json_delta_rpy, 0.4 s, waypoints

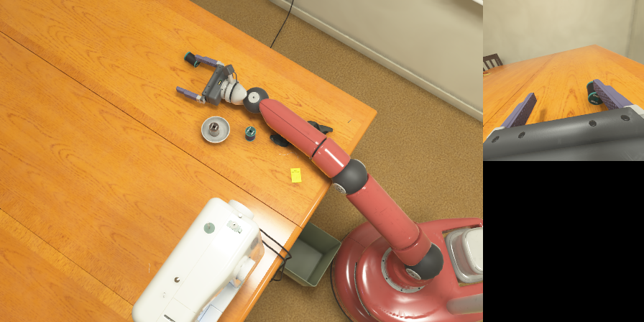R 661 -661 48, 79 -60 -11, -61 -80 0, 110. Camera 666 105 1453, -7 -31 -95, -98 19 1

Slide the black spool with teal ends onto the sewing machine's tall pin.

{"arm": {"position": {"x": 0.3, "y": -0.2, "z": -2.1}}}
